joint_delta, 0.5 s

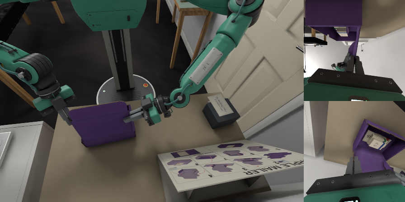R joints 103 51 -117 117 68 -55 41, 588 -213 159, 40 15 -90, -52 85 -10, 2. L joints 95 31 -126 91 23 29 46, 618 -8 160, 4 -94 -35, 98 -3 19, 5. Torso joints 656. Base. Camera 887 5 670, -53 16 -83, 22 98 4

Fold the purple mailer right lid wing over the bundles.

R451484528556346420836498 L481522526531486457444496 T501 B500500500
